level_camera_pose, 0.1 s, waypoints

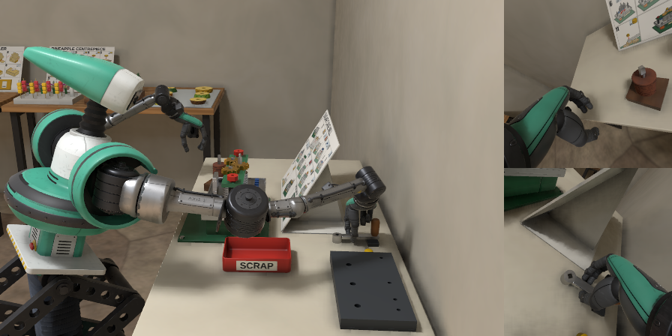R 278 671 1389, 0 100 1, 2 -1 100, 20, tips 15 29 125, 24 64 125, 6 64 126, -10 40 66, -22 39 59. L -205 577 1899, 0 100 0, -86 0 -51, 38, tips 16 -20 124, 24 -73 126, 6 -73 125, -10 -40 66, -22 -40 59. Base. Camera 692, 0 33 95, 100 0 0
R570668597500600501502499600020t500500500i500500500m500500500r500500500l500500500 L449644725500600500414500449038t500500500i500500500m500500500r500500500l500500500 B500500500

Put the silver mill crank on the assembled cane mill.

R570668597500600501502499600001t499501500i500492500m500497500r500500499l500499500 Li501501500 B500500501
